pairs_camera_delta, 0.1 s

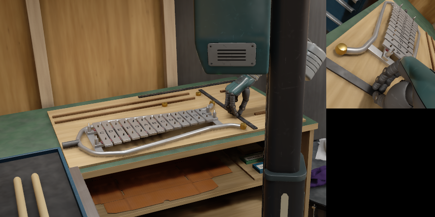R 270 14 1751, 1 93 35, -94 13 -32, 2, tips 16 39 123, 23 55 125, 7 57 125, -10 41 62, -21 39 56. Base. Camera 692, -5 -93 -37

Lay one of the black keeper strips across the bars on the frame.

position x=+1 y=+1 z=+1 rotation rx=+0.0 ry=+0.0 rz=-0.1 grip=-2 thumb thumb_x=+0 thumb_y=+8 thumb_z=-2 index index_x=-1 index_y=-4 index_z=-2 middle middle_x=+0 middle_y=-4 middle_z=-1 ring ring_x=+0 ring_y=+0 ring_z=-2 little little_x=+0 little_y=+1 little_z=-2 | base forward=+0 left=+0 turn_left=+0.0
